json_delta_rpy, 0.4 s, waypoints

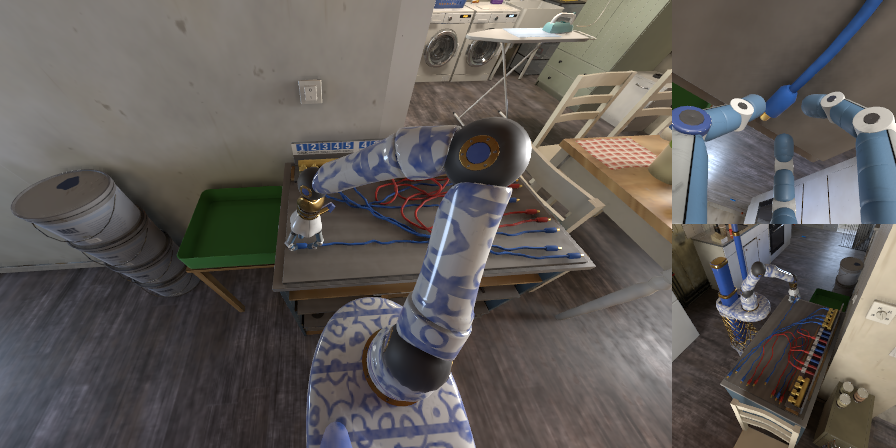R 398 226 54, 0 22 -97, -99 -15 -4, 35, tips 0 -26 147, 22 13 146, -22 13 147. Base. Head -4 53. Camera 14 146 651, 60 -4 -80, -7 -100 0

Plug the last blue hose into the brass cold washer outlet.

{"arm": {"position": {"x": -0.6, "y": 1.9, "z": -23.5}, "rotation": {"roll": 0.0, "pitch": 0.0, "yaw": 0.5}, "thumb": {"thumb_x": 0.0, "thumb_y": -0.1, "thumb_z": 0.0}, "index": {"index_x": 0.2, "index_y": 0.1, "index_z": -0.6}, "middle": {"middle_x": 0.1, "middle_y": -0.3, "middle_z": 0.2}}}
